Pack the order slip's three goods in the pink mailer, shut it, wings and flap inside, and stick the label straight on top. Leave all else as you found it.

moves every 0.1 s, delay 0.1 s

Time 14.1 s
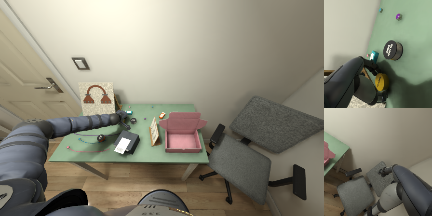C547 R632548282500600500514500599096t515488623i523606624m506606625r490540567l478539560e619523183 L421675379458589518461501408050t515486624i523420625m507422625r490460566l479461560e391583298 E508547

Lt500496500i500505500m500505500
Lt500496500i501505500m500505500
Lt500496500i501505500m500505500
Lt500501500i500505500m500500499
Lt500499500i500501500m500501500
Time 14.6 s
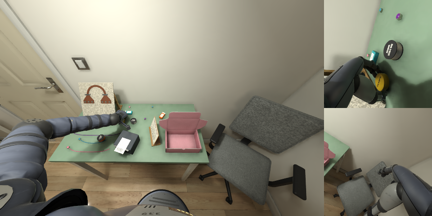C547 R632548282500600500514500599096t515488623i523606624m506606625r490540567l478539560e619523183 L421675379458589518461501408041t515482625i524425626m506428626r490460566l479461560e391583298 E508547

L500498499t500492499i500502499m500504499r500500499l500500499
L500487499t501486498i500505499m500506499r500500497l500500497
L504474498500501500500t501484497i499507499m500507498
L518469490500503500500t500490498i499505499m500505498r500500497l501500497
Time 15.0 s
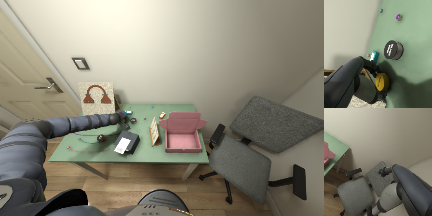C547 R632548282500600500514500599096t515488623i523606624m506606625r490540567l478539560e619522182 L421671378458589518461500408039t516481625i524426625m507428625r490460564l479461558e389580297 E508547

L530469481500504500500r500500497e493485499
L537471476500505501500t500490498m499506498r500500497l501499498
L540473475500506501500t501488498r500500497l500500498
L541475474500506500500t501486497i500506499m500507498r500500497l500500498
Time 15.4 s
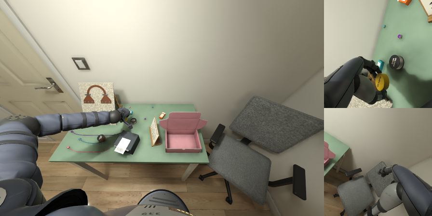C547 R632548282500600500514500599096t515488623i523606624m506606625r490540567l478539560e619523183 L433659371459589521456501410039t515481624i523426625m506429625r490460561l479461555e386576296 E508547

L541476474500505500500t501485497l500500498
L541477473499505500500r500499498l500499498e508496510
L541478471499506500500e510496512
L541479470500506501500r500499499l500499499
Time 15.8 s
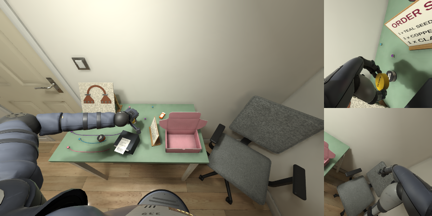C547 R632548282500600500514500599096t515488623i523606624m506606625r490540567l478539560e619523183 L451648360461589524448500415038t516481624i524426625m507429625r490460558l479460553e388574298 E508547

L541481469500505500500
L542483469500505500500t500488498i499505499m499506498r499499499l500499499
L542486469499505500500t500491499i499504500m500505499e526506519
L544490471499505500500m500505499r500499499e532507521
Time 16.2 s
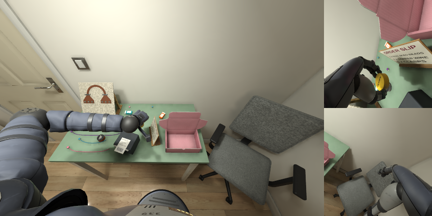C547 R632548282500600500514500599096t515488623i523606624m506606625r490540567l478539560e619522183 L469639346463589528441501419038t515481624i524426625m506429625r490459557l478459552e395575304 E508547

L547494475500506500500r500498499e540509522
L551498482500506500500
L552502488499505500500
L551512494499505500500
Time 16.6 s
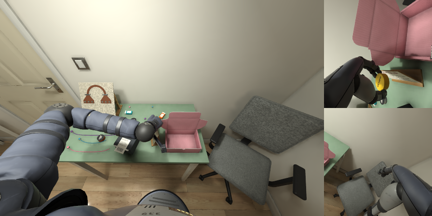C547 R632548282500600500514500599096t515488623i523606624m506606625r490540567l478539560e619522183 L490636335465589531434500425039t515481624i524426626m506429625r490457556l478458551e411580313 E508547

L548522499500506499500e544516507
L543529502500506499500t501489498e538515503
L537533503500506499500t501488498i499506499m500506498e533517499
L528530504500505499500t501486498m500507498e525515497
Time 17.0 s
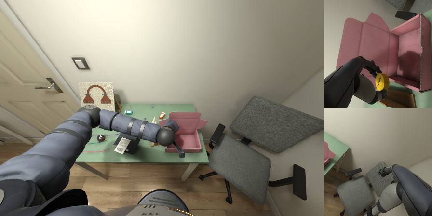C547 R632548282500600500514500599096t515488623i523606624m506606625r490540567l478539560e619522183 L512645334468589533428500430039t515481624i524426626m506429625r490457556l478458551e431587317 E508547

L519523503500503499500i499507499e516511496
L509512502t501486497
hold
Lt500488498i500505499m499506498
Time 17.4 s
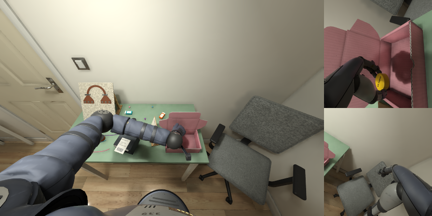C547 R632548282500600500514500599096t515488623i523606624m506606625r490540567l478539560e619523183 L521655335470589534425500434038t516481625i523426626m507429625r490457556l478458551e439592316 E508547

Lt500491499m500505499
hold
Lt500490498i499504499
L500506500
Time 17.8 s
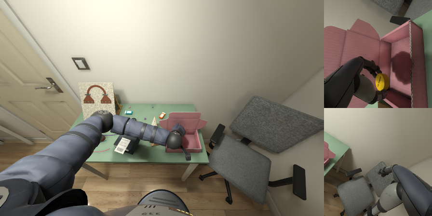C547 R632548282500600500514500599096t515488623i523606624m506606625r490540567l478539560e619523183 L521655335470589534425500434039t515481625i524427625m507429625r490457556l478458551e439592316 E508547

L500516500
L500524500500501500500
L500526500
L500525500e505510495
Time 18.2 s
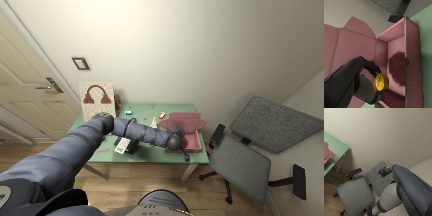C547 R632548282500600500514500599096t515488623i523606624m506606625r490540567l478539560e619523183 L521662335470589534425500434039t515481624i523426625m507429625r490457556l478458551e440595314 E508547

L500524500e505509495
L500519500e504508495
L500513499
L500507499t500495500i500502500m500502500
